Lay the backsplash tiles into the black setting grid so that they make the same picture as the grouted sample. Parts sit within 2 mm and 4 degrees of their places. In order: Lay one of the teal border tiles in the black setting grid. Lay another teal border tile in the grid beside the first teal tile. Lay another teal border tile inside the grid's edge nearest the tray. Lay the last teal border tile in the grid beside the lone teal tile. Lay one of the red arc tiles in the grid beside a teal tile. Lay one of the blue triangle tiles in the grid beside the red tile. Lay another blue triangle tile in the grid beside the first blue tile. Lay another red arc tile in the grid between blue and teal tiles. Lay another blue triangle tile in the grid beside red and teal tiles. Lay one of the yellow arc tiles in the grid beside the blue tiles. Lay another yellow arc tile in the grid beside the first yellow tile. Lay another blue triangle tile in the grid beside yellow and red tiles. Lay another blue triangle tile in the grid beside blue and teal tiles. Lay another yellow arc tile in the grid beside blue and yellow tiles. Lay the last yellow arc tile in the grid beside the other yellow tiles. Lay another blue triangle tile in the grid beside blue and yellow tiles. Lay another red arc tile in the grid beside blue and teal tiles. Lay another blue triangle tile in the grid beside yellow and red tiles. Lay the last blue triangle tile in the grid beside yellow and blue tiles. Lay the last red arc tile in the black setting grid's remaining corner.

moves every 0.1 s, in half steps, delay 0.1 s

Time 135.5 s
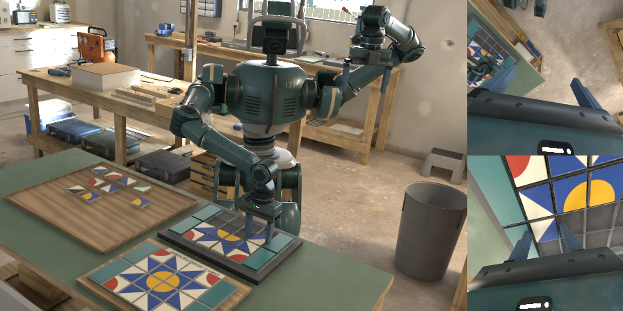C521 R533681543500600500418500557057e472607583 L605576591499600500600501505110e653548643

R440472524
R408474536
R390484545500502500500
R382492550
R379496549
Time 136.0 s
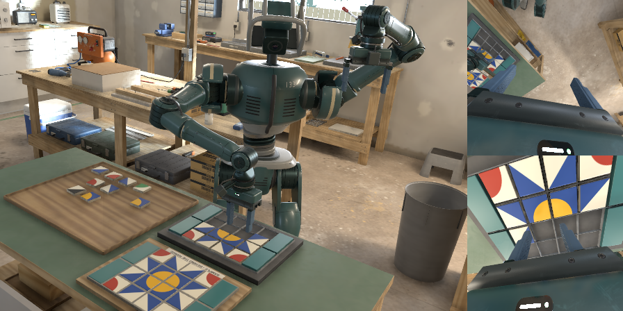C521 R516675550500600499418501558057e453603589 L605576591499600500600501505110e653548643

R377500550e397486571
R375502551503502501500
R378500551
R378500551
R377500550500502500500
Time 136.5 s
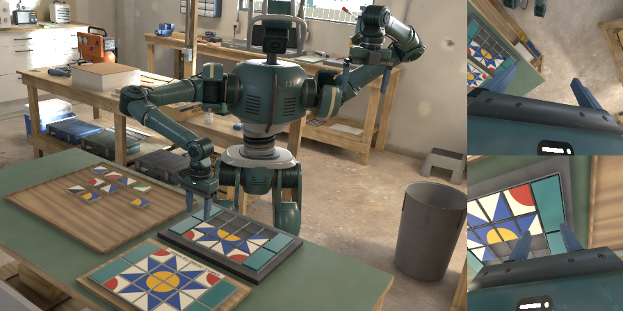C521 R484675563500600500419500559057e427600608 L605576591499600500600501505110e654547643

R377500550
R377500550
R377500550
R379500549501502502500
R379500549
